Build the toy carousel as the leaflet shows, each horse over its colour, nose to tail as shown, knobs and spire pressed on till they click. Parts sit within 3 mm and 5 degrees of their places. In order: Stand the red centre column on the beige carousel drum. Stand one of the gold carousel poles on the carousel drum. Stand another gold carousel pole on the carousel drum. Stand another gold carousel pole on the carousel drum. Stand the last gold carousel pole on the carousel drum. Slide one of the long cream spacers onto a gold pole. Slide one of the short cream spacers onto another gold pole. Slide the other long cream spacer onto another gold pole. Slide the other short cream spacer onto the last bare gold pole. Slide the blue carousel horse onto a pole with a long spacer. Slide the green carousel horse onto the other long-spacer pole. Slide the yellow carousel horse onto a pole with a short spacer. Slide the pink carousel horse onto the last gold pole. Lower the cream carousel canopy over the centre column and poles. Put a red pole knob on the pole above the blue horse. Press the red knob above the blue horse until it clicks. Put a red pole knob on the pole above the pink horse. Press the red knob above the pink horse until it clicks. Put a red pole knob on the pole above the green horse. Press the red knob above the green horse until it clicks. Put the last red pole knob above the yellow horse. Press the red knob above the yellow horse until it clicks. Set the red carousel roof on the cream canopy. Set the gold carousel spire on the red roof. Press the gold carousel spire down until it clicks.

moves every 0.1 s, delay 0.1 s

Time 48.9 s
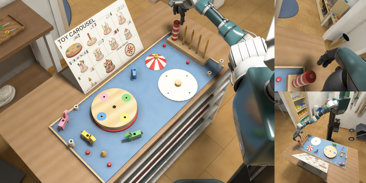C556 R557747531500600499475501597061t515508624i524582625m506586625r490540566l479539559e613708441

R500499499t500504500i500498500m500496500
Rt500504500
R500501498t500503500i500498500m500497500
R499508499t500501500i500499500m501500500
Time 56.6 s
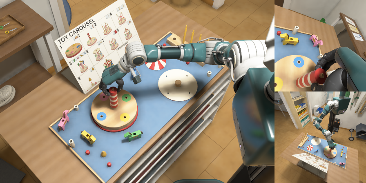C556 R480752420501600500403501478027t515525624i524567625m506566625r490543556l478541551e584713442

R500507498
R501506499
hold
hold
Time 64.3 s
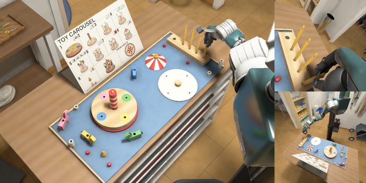C556 R591758498494600501503499600005t515536624i524554626m506557626r490540566l479539560e639717402

Rt500501499i500497499m500499499
Rt500505498i499497498m500498498r500500499l500500499
Rt500506498i499498499r500500497l500500497
R499499499m500497499
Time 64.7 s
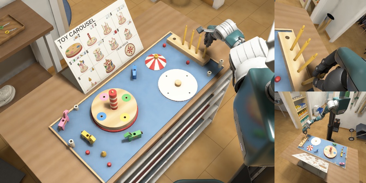C556 R591758498494600501503499600001t515537624i524551625m506555625r490540565l479539559e639717402

R499498499r500500497l501500497
R499497499i499497499r500500497l501501498
R499491499r500501498
R499480499
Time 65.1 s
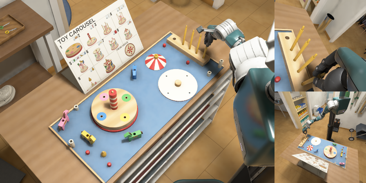C556 R591757498494600501503499600001t515537624i524551626m506556625r490540561l479540555e639717402

R493474493500497500500
R481473483499492500500
R471477474499488500500
R464482469500486500500
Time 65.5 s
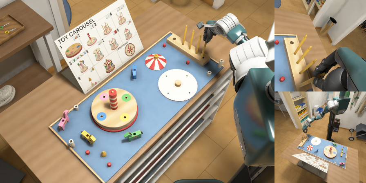C556 R587747493494600501495499600001t515537624i524551626m506556626r490541561l479540555e641714404

R461487466500484500500
R460488466500483500500e503496504
R460488466499484500500e501496507
R460488466499484501500e498498510
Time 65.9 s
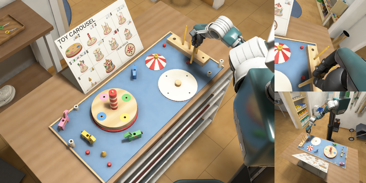C556 R569740477494600499469499595001t515537624i524551626m506556626r490541561l479540555e642713404

R460488466499483501500
R461489465499483500500
R460490465500484500500
R460493465500484501500
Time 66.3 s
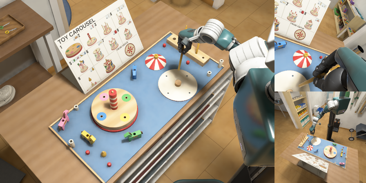C556 R552735462494600498447499585001t515537624i524551626m506556626r490541561l479540555e639713410

R459495465499483501500
R459496465499483500500
R459498465500484500500
R460501465500484501500
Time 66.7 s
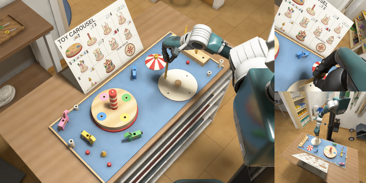C556 R535734448494600496428499569001t515537624i524551626m506556626r490541561l479540555e631716418

R460503465500483501500
R460505465500483500500
R460507465499484500500
R461508466499484501500
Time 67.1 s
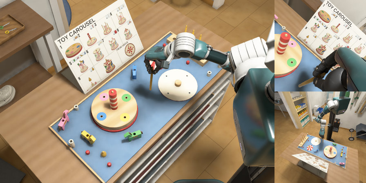C556 R520735434495600495414498552001t515537624i524551626m506556626r490541561l479540555e622718424

R461508466500484501500e467503516
R461508466500484501500
R460508466499484501500
R460509467499484500500
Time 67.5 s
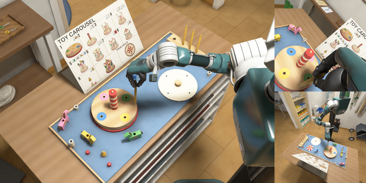C556 R503739420496600494405498530001t515537624i524551626m506556626r490541561l479540555e607720430

R457509472500483500500
R454509479500483501500
R454508486499484501500
R456506493499485501500t501505498i500498499m500496498r500501499l500500499
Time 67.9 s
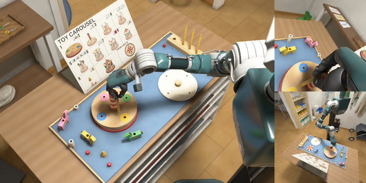C556 R484743409498600493400498505001t515537624i524551626m506556626r490541561l479540555e587721433

R462504498499488501500
R471503500499491501500
R482502500500494501500
hold
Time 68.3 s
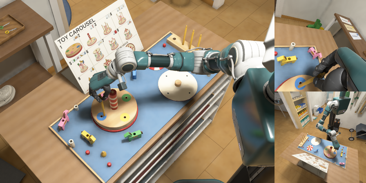C556 R469745407499600492401498488001t516538624i524551625m506555625r490542560l479540554e572719434

hold
hold
hold
hold
R501500499
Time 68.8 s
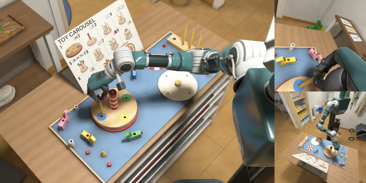C556 R468745407499600492401498487001t516538624i524551625m506555625r490542560l479540554e570718434

hold
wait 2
R498502499
R496504499
R497503499
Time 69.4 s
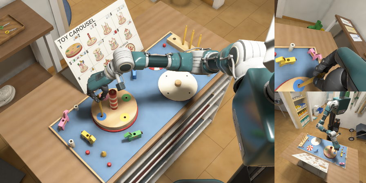C556 R467746408499600492401498487001t516538624i524551625m506555625r490542560l479540554e570719434

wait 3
R501499499
hold
R500500499
R500501499
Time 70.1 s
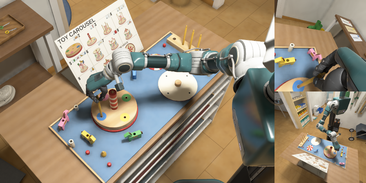C556 R466746408498600492401497487001t516538624i524551625m506555625r490542560l479540554e569719433

R500502499
R501503499
R501503499
R502504499
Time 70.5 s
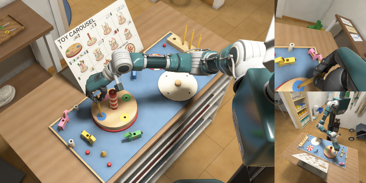C556 R466747408498600492401497487001t516538624i524551625m506555625r490542560l479540554e569719433

hold
hold
hold
hold
R502502497501500502500
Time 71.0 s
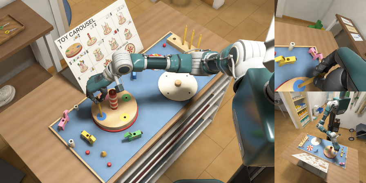C556 R466749408499600492401497487001t516538624i524551625m506555625r490542560l479540554e570719433

R504505495502500503500
R504508496
R503509498
R501509499
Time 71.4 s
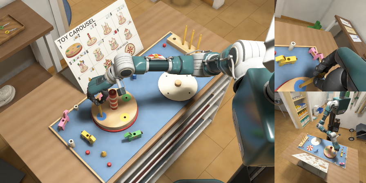C556 R467751407496600493401495487001t516538624i524551625m506555625r490542560l479540554e572720432

R501508499
R501505499
hold
hold
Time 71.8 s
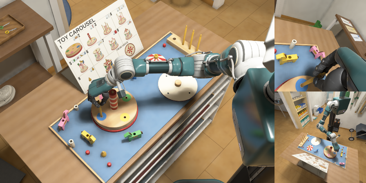C556 R467754407496600493401495487001t516538624i524551625m506555625r490542560l479540554e572721431

Rt501503500i499499500
Rt500501500i500499500m500499500
Rt500499500i500501500m500501500
Rm500502500
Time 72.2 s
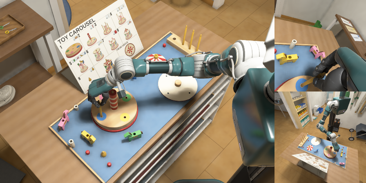C556 R467754407496600493401495487002t516537624i524552626m506556625r490542560l479540554e573721431

Rt500498500i500502500m500502500
Rt500498500i500503500m500503500
Rt500494500i500508500m500506500r500500501l500500501
Rt500491500i500514500m500509500r500500502l500500502
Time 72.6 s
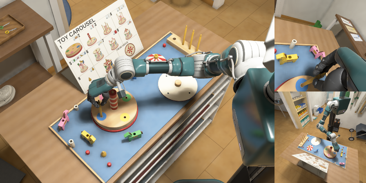C556 R467754407496600493401495487007t516534624i524554625m506559625r490542560l479540554e573721431

Rt500493500i500511500l500500503
Rr500500502l500500502
Rr500500502l500500502
hold
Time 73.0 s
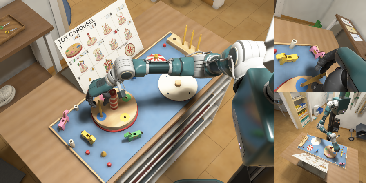C556 R467754407496600493401495487025t515527624i524567625m506567625r490542563l478540557e573721431

R501497499r499500502
R501485499l500499501
R503472501r500499501
R510466509500503500500r500499501
